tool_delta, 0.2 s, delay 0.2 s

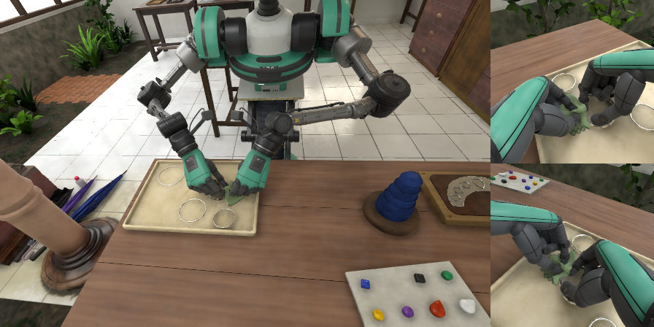R -106 495 409, 49 87 5, 11 0 -99, 3, tips 16 35 123, 16 61 124, 6 44 67, -10 41 60, -21 40 54. L -76 494 399, -48 87 11, 23 0 97, 0, tips 14 -43 123, 16 -59 125, 7 -45 62, -10 -43 56, -22 -42 51. Base. Camera 515, -6 70 71, 100 9 0

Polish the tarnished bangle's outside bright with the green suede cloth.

R500499500507500488505t499497501i499502501m500500504r500500503l500499503 L498506499503501495500t502491497i501509497m500500500r500501500l500500500 B500500500
